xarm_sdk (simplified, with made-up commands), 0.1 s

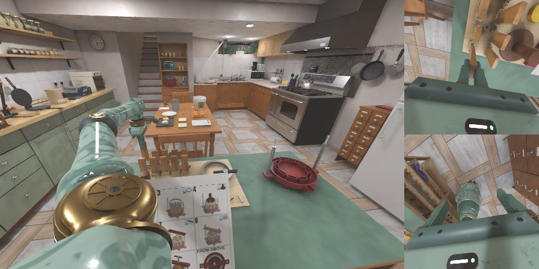R 298 -396 270, 0 1 -100, -57 -82 -1, 110. L 152 816 163, 0 0 -100, -37 -93 0, 11. Base. Head 61 26. Camera 108 81 561, 43 78 -45, 88 -48 0
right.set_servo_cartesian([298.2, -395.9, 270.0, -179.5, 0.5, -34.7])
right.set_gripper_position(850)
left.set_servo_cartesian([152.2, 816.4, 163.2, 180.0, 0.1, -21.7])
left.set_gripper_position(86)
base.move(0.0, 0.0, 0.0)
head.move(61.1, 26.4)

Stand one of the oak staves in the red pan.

right.set_servo_cartesian([298.3, -396.2, 269.9, -179.5, 0.6, -34.7])
left.set_servo_cartesian([153.2, 816.4, 219.9, 179.8, 0.1, -21.7])
left.set_gripper_position(0)
base.move(0.1, 0.0, 0.0)
